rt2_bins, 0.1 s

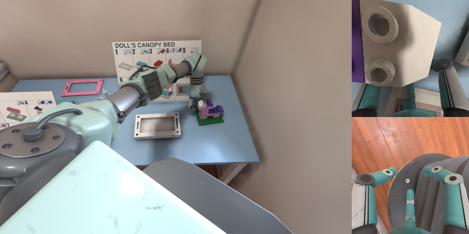R -93 -237 426, -54 12 -84, 23 97 -1, 60, tips 0 -38 147, 33 19 147, -33 19 147. L 582 251 806, -16 -20 -97, -98 16 13, 20, tips 0 18 146, 16 -9 146, -15 -9 146. Base. Head 34 54. Camera 85 41 1459, 49 33 -81, 56 -83 0

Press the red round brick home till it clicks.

0 128 128 128 128 128 128 147 128 128 128 128 128 128 128 128 128 128 128 133 128 128 128 218 128 128 128 128 128 128 128 128 128 128 128 128 128 128
